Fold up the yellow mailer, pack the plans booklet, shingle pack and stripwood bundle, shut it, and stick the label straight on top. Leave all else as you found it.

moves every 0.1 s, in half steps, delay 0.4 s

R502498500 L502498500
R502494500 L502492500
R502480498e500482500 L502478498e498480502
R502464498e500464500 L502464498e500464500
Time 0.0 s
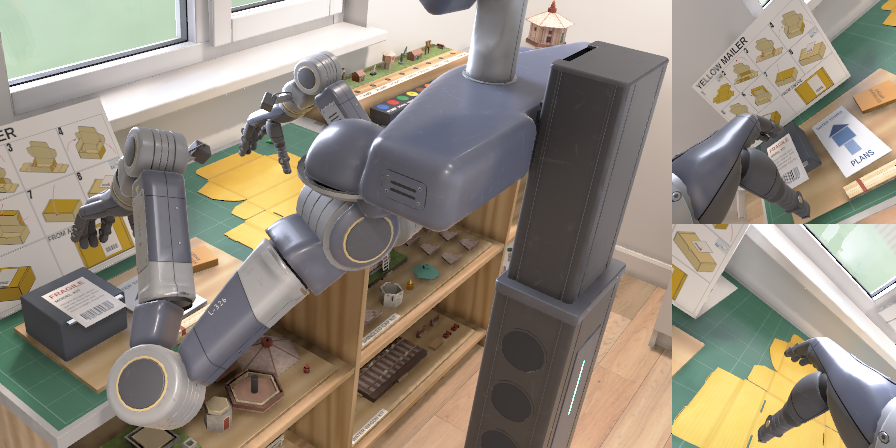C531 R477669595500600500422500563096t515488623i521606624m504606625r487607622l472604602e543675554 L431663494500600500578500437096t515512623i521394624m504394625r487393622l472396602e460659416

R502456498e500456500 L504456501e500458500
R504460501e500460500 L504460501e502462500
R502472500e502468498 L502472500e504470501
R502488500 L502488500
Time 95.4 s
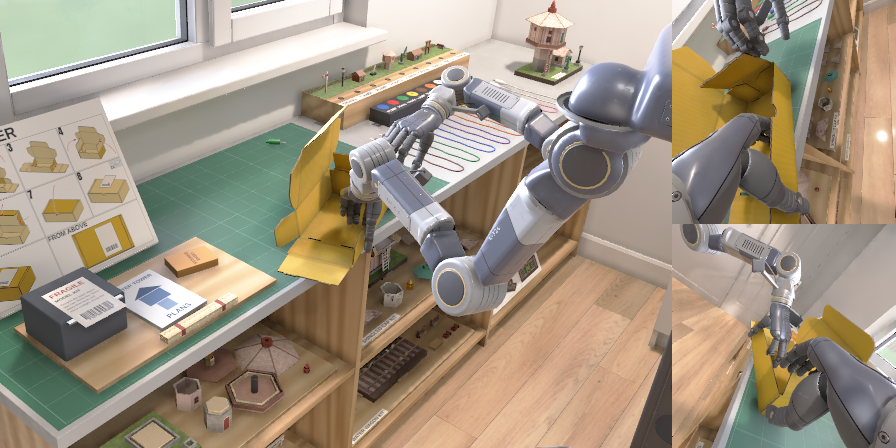C531 R551683621473591469440459432057t515511624i521582626m504584625r487584622l472586609e634659608 L530702583498600494505494400096t516509623i520397625m501392623r487396622l472398603e566672496

Rm498506500
R498500500
R511498504
R529496510500502498500t500501500i500499499m499501500r500499500l500499500
R531494509501508494500t500505500i500498499m501497500
R524490503500516490500t501513499i500495499m502493499r500497500l500497500
R510486492501524486500t502523497i500490499m501492499r500498500
R497484485502532482500t502526495i500486499m501490499r500497500l500496500e518518483
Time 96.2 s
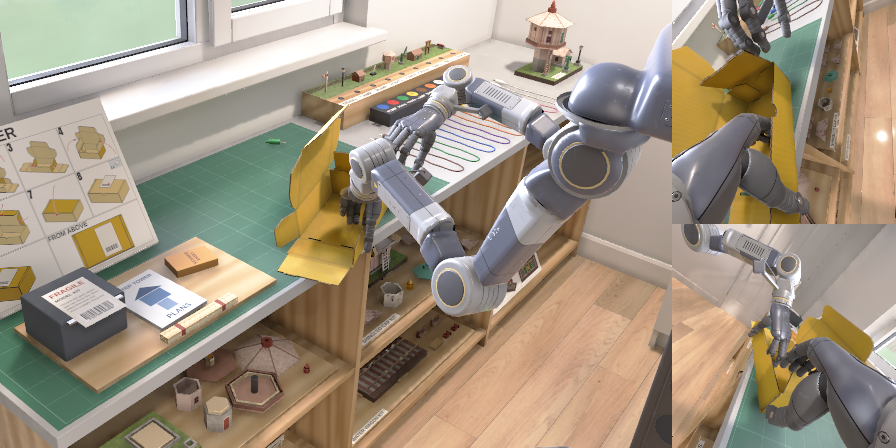C531 R554682622473591470439459432059t515511624i521582626m502588625r487583621l472585609e636660608 L530702583499600494505494400096t516509623i520397625m501392623r487396622l472398603e566672496

R490484480500534482500t499493501i500501501m500497501e513516484
R486486481499532484500t498486503i500504501m500498501r500496500l501497500
R484488480499532484500l501498500
R484490480500534482500t500496501i500499500m500498500r500496500l501497500
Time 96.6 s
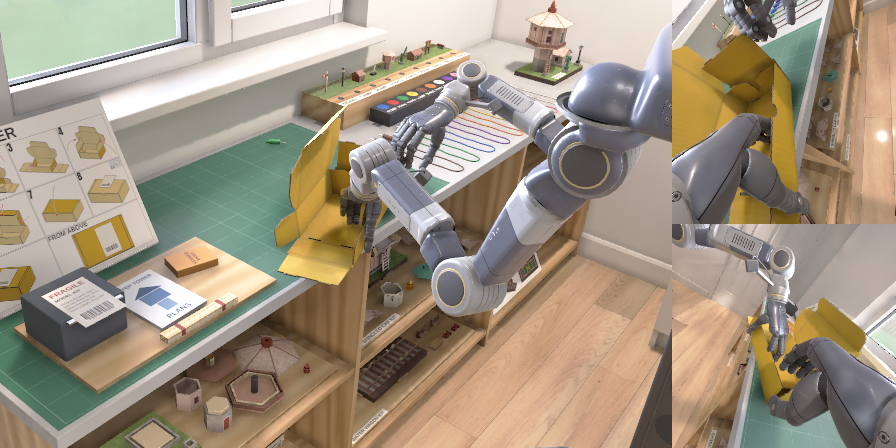C531 R557680621477594475424467444028t517532622i521572624m504578624r488580622l472582609e640664605 L530702583499600494505494400096t516509623i520397625m501392623r487396622l472398603e566672496

R480496479497534483500i500499500l500498500
R478500479495532485500t500502500i500498500m500498500r499500500l500498500
R474508478493534486500m500498500r500499500
R470514477492534488500t500502500i500498500m500498500
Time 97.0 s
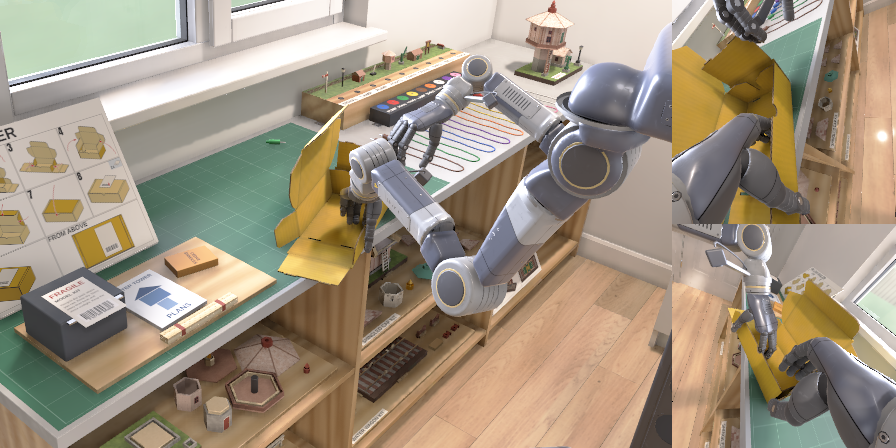C531 R554677618484597480409478466042t515518625i521576625m504576625r488576622l473577609e641667601 L530702583499600494505494400096t516509623i520397625m501392623r487396622l472398603e566672496

R470518477492534488500t500505499i500498500
R468522477490534488500t501510498i500495499m500498499l502501500
R466528477488534487500t501515497i500493499m500496499r499499500
R468530475486532487500t500498500i500499500m500499500r499497500l503502500
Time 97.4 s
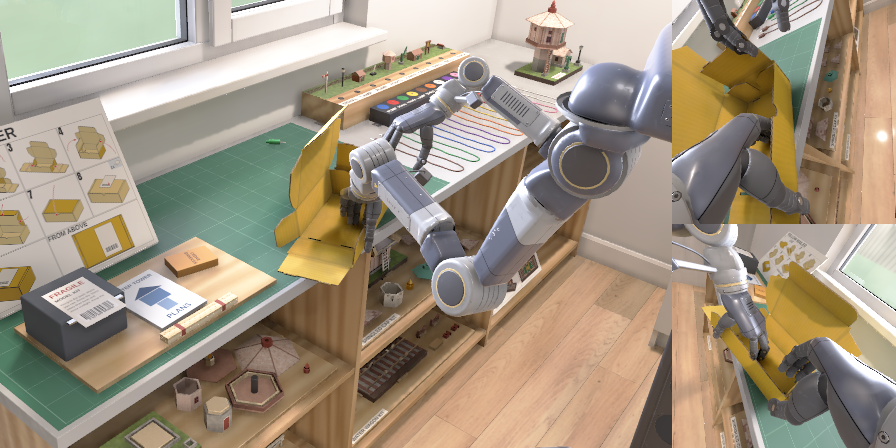C531 R548678613489597479401487492038t515520625i521574625m504574625r488575622l471573609e639668598 L530702583498600494505494400096t516509623i520397625m501392623r487396622l472398603e566672496

R479528481490520490500i500502501l506504500
R490526488491506492500t499491502l508505501
Rr497500500l510505501
Rl511506501
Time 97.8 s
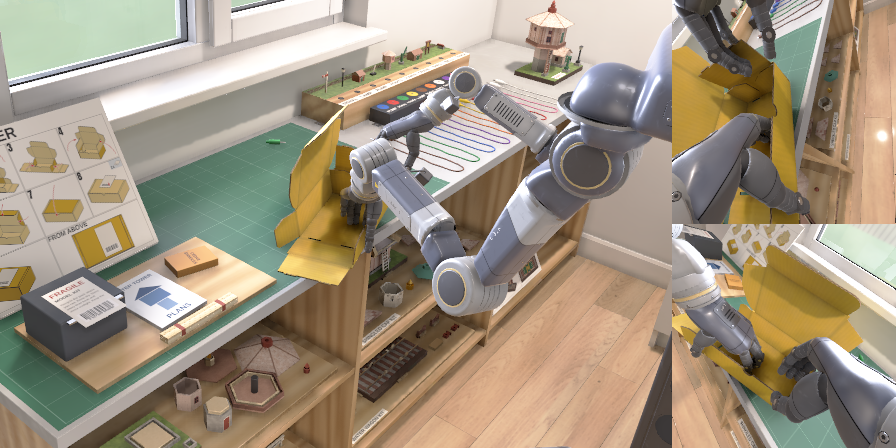C531 R542680609489597477402494519023t516531623i521568625m504571625r490573621l464569609e636669594 L530702583498600494505494400096t516509623i520397625m501392623r487396622l472398603e566672496

R497524493r496501501l512507501
R499512496l514508500
R498496498r495501501l515509500
R497480495r495500500l516509499 Lt499500501
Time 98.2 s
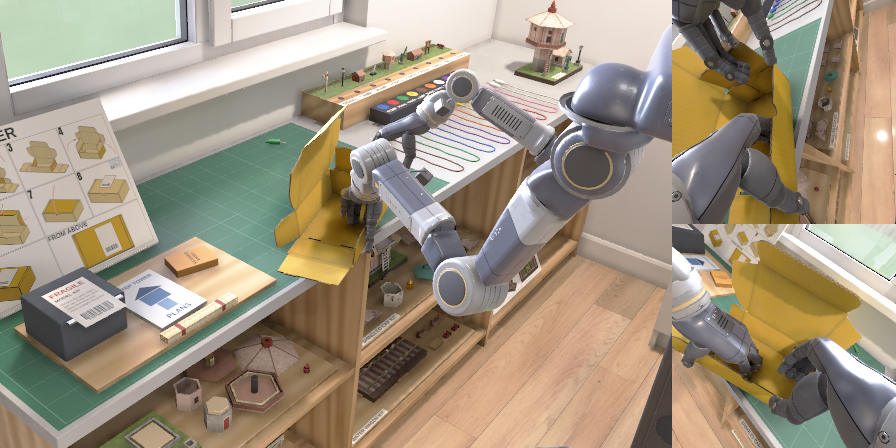C531 R541680608489597478403494523034t515522624i521571626m504572625r491571621l463569609e636669594 L530702583498600494505494400096t516509623i520397625m501392623r487396622l472398603e566672496

R496464491l517508499
R495452487r495500500l517505498
R497450487r495500500l516503498
R499468494l512502498
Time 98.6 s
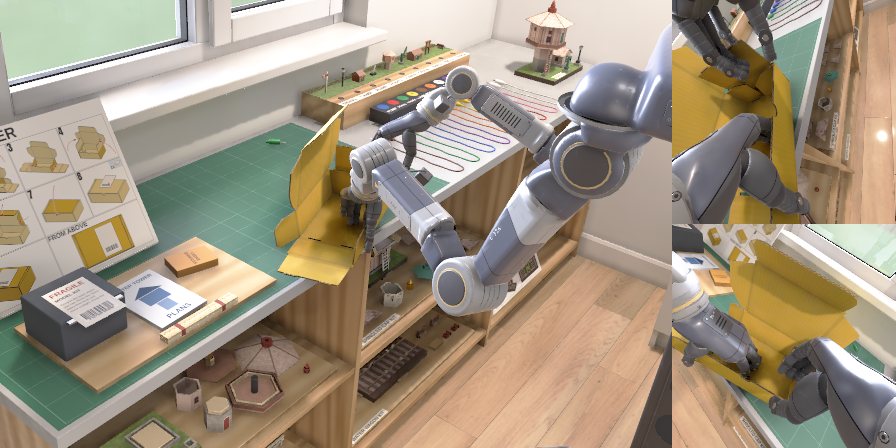C531 R541678609491597476403497524034t515522625i521571626m504572625r489572622l465575610e635668595 L530702583498600494505494400096t516510623i521397625m501393623r487396622l472398603e566672496

R502488500r500500499l502498500
Rr501500500l499497500
Rl498497500
Rr501500500l500499500
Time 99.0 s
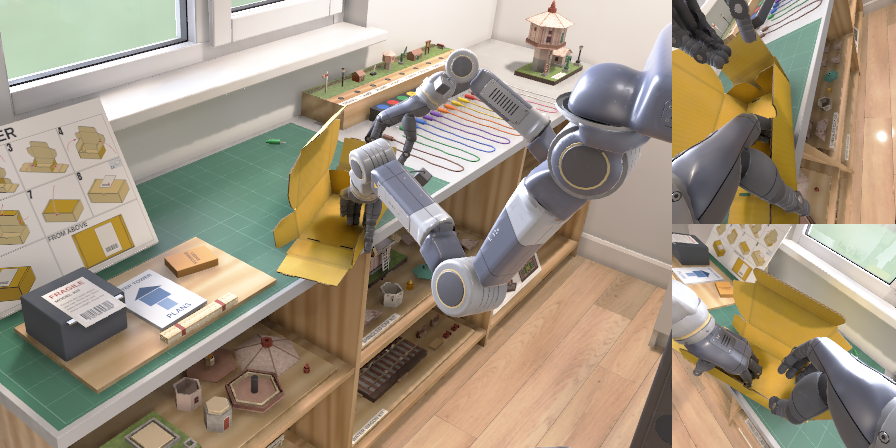C531 R540669607492596474402498522034t515522625i521571626m504572625r485572622l474578609e631665598 L530702583499600494505494400096t515510624i521397625m502392623r487396622l472398603e566672496

Rr501500500l500499500
Rl500499500
R502502500
hold
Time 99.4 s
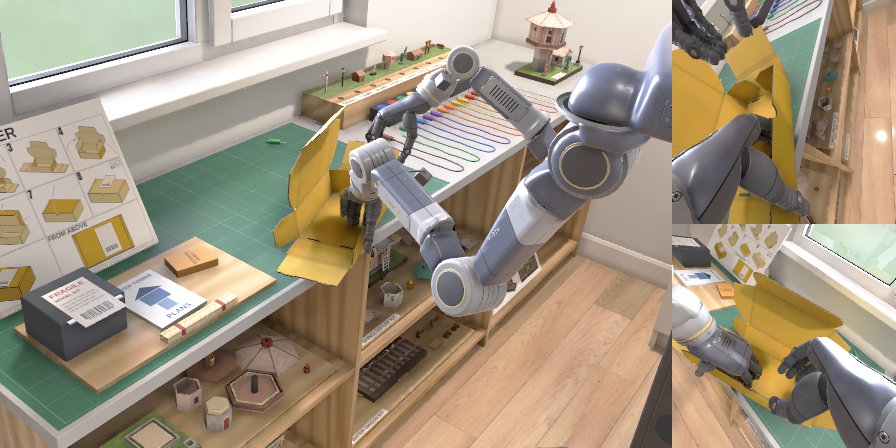C531 R541669607492596474402498522034t515522625i521571626m504572625r487572622l473575609e631664598 L530702583499600494505494400096t515510624i521397625m502393623r487396622l472398603e566672496

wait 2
R500534500m500499500r500499500l500499500
R498566498t500501500i500499500m500501500r500498500
R498576498m500498500l500499500
R498572498m500501500r500498500l500498500
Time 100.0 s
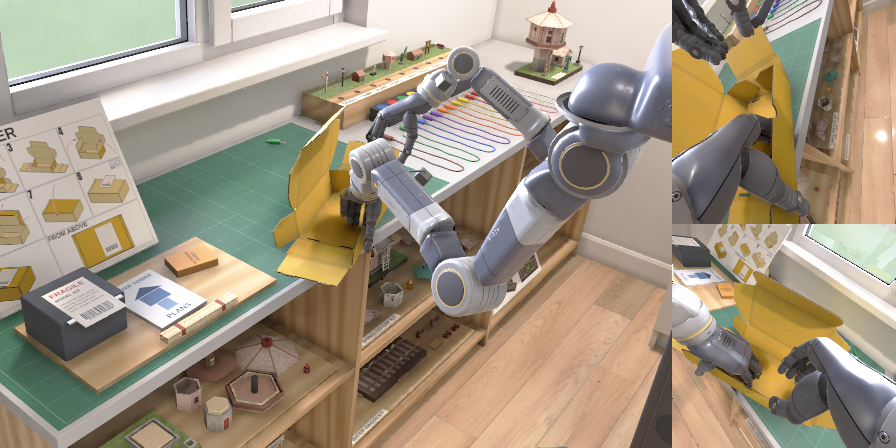C531 R541669607492596474402498522034t515522625i521571626m504572625r487572622l473574609e631665598 L530702583499600494505494400096t515510624i521397625m502393623r487396622l472398603e566672496

R498562500t501506499i500497499m500498500
R498548500t500503500i500498500m500497500r500498500l500498500
R500544500t500506499i500497500m500498500
R500540500t500499500i500500501m500498500l500499500
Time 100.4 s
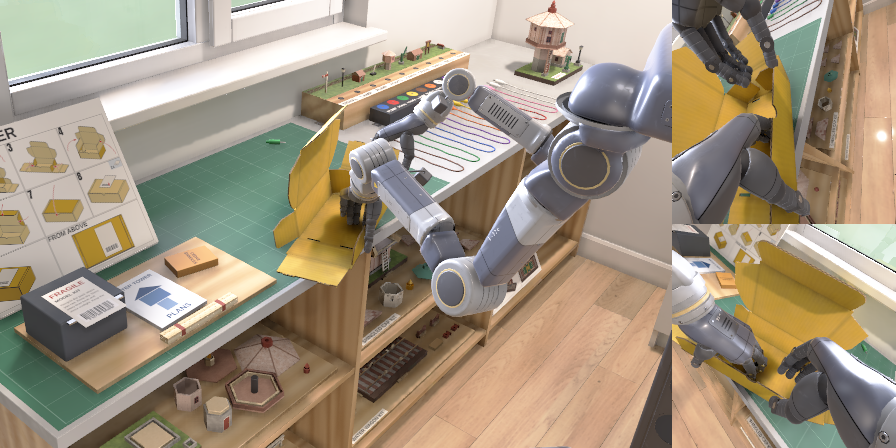C531 R540684606492596473402498522032t515523625i521570626m504571625r487570622l472573609e636669593 L530702583499600494505494400096t515510624i521397625m502393623r487396622l472398603e566672496

R500524500
hold
Ri500500499
Rt500503500i500493499m500496500r500495500l500496500
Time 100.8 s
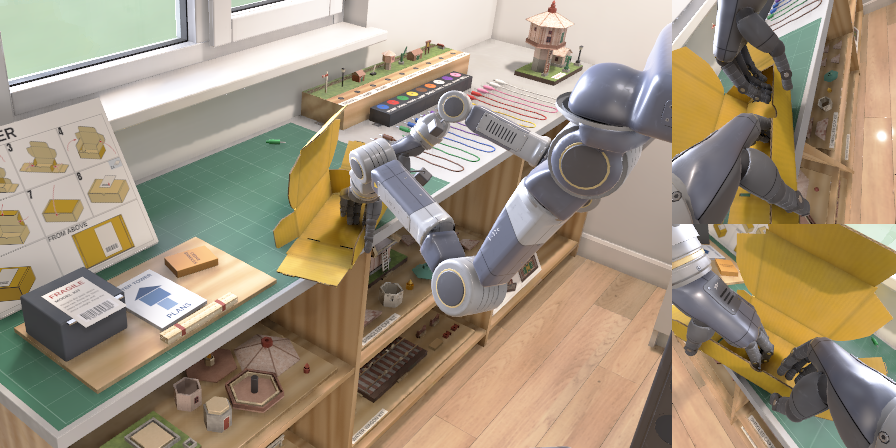C531 R540694606492596473402498522025t515528624i521567626m504569625r487568622l472571609e638671590 L530702583499600494505494400096t515510624i521397625m502393623r487396622l472398603e566672496

Rt500504500m500495500l500495500
Ri500495500m500495500r500495500l500495500
Rt500504500i500497500m500495500r500496500l500495500
hold
Rt500503500
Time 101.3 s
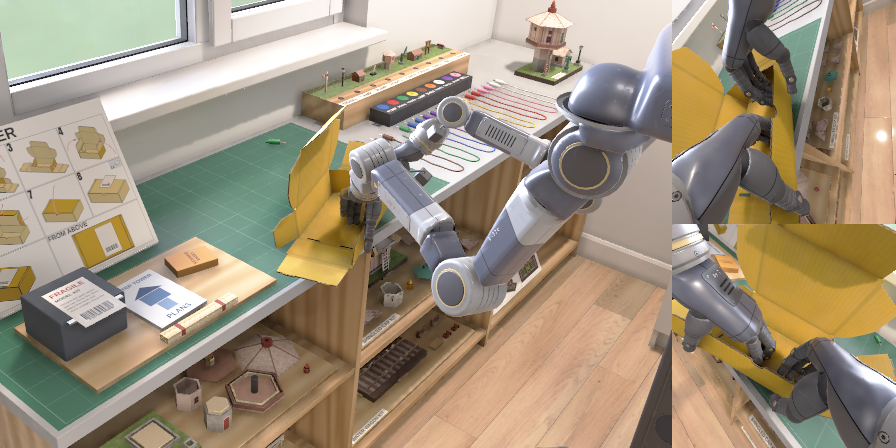C531 R540695606492596473402498522024t515527624i521565625m504566625r487566622l472569609e638671590 L530702583499600494505494400096t515510624i521397625m502393623r487396622l472398603e566672496

Rt500501500i500499500
Rt500507498i500495499m500498499
Rt499504500i500496500m500495500r500495500l500495500
Ri500496500l500494500
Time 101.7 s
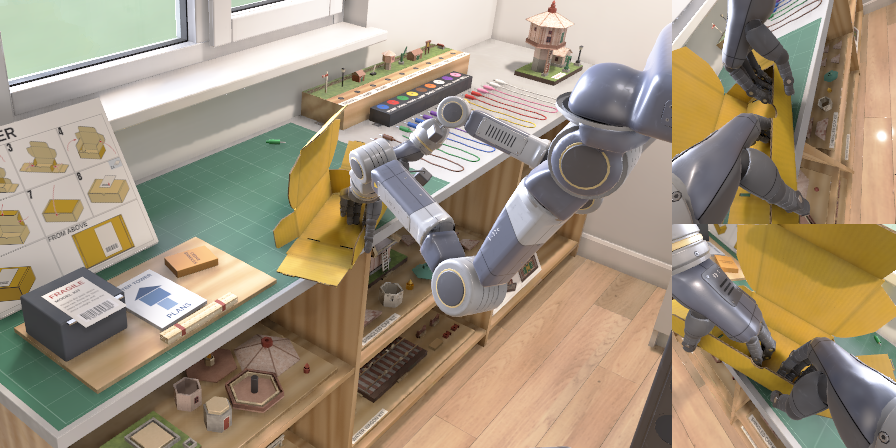C531 R540695606492596473402498522014t516532624i521560625m504561625r487561622l472563609e638671590 L530702583499600494505494400096t515510624i521397625m502393623r487396622l472398603e566672496

Rt500501501i500497500m500496500r500494500l501494500
Rt500503500i500496500m500495500r500494500l501494500
Rt500504500i500501500m500495500r500495500
Rt500504500m500498500
